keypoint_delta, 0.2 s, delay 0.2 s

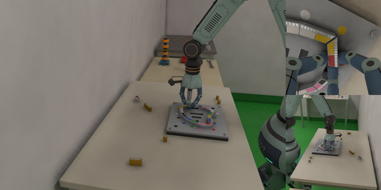R 205 449 918, 1 100 2, 30 -2 95, 11, tips 0 -15 145, 12 7 145, -10 5 145. Base. Camera 484, 0 40 92, 100 0 0

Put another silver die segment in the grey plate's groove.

R500504500503499510497499489t501514492i486487490m508495496 B500500500
